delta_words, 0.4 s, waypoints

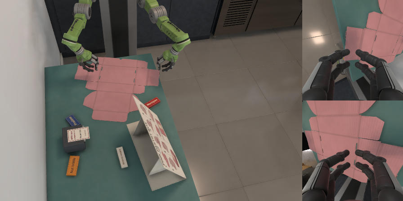R -306 1334 1249, 44 90 1, -90 44 -4, 13, tips 19 -15 147, 18 14 147, -18 14 147, -18 -14 146. L 123 1333 1267, -43 90 -2, -90 -43 -3, 13, tips 18 14 147, 18 -15 147, -18 -14 146, -18 14 146. Base. Camera 1428, 3 80 60, 100 -4 0

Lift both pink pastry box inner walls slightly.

R right 8 down 1 near 4 tipaway 0 open 1t500500500i500500500m500501500r500500500 L right 8 down 5 near 4 tipleft 1 open 1t500500499i500500500m500500500r500500500 B522548433
